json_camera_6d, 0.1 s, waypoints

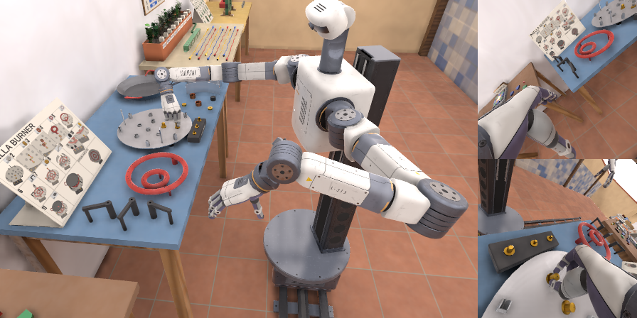R -292 -172 1439, 0 78 63, 41 57 -71, 4, tips 15 35 124, 16 61 125, 7 45 63, -10 43 56, -22 42 51. L -3 135 784, 0 78 63, 98 12 -16, 96, tips 15 12 123, 21 -106 124, 4 -106 125, -13 -107 122, -28 -104 102. Base. Camera 819, -1 -78 -63
{"right": {"position": [-0.292, -0.172, 1.439], "rotation": [0.913, -0.258, 0.317, 0.409, 0.570, -0.712], "gripper": 0.004, "thumb": [0.015, 0.035, 0.124], "index": [0.016, 0.061, 0.125], "middle": [0.007, 0.045, 0.063], "ring": [-0.010, 0.043, 0.056], "little": [-0.022, 0.042, 0.051]}, "left": {"position": [-0.003, 0.135, 0.784], "rotation": [0.202, -0.615, 0.762, 0.979, 0.124, -0.160], "gripper": 0.096, "thumb": [0.015, 0.012, 0.123], "index": [0.021, -0.106, 0.124], "middle": [0.004, -0.106, 0.125], "ring": [-0.013, -0.107, 0.122], "little": [-0.028, -0.104, 0.102]}, "base": [0.000, 0.000, 0.000]}

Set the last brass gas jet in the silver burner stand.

{"right": {"position": [-0.292, -0.171, 1.440], "rotation": [0.913, -0.258, 0.317, 0.409, 0.571, -0.712], "gripper": 0.005, "thumb": [0.002, 0.036, 0.124], "index": [0.026, 0.061, 0.125], "middle": [0.007, 0.045, 0.067], "ring": [-0.010, 0.042, 0.059], "little": [-0.022, 0.041, 0.053]}, "left": {"position": [-0.003, 0.135, 0.784], "rotation": [0.202, -0.615, 0.762, 0.979, 0.123, -0.160], "gripper": 0.096, "thumb": [0.015, 0.012, 0.123], "index": [0.021, -0.106, 0.124], "middle": [0.004, -0.106, 0.125], "ring": [-0.013, -0.107, 0.122], "little": [-0.028, -0.104, 0.102]}, "base": [0.000, 0.000, 0.000]}
